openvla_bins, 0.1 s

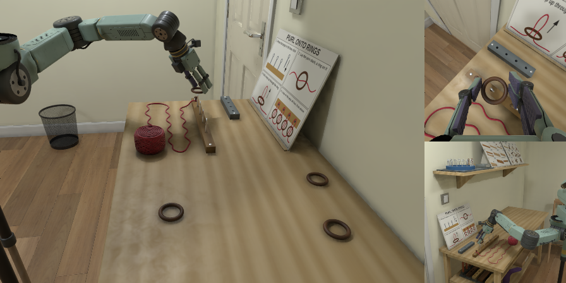R -45 -205 1095, 39 58 71, 72 28 -63, 53. Base. Camera 462, 4 -87 -49

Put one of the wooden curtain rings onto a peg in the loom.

128 136 133 128 128 128 110 128 128 128
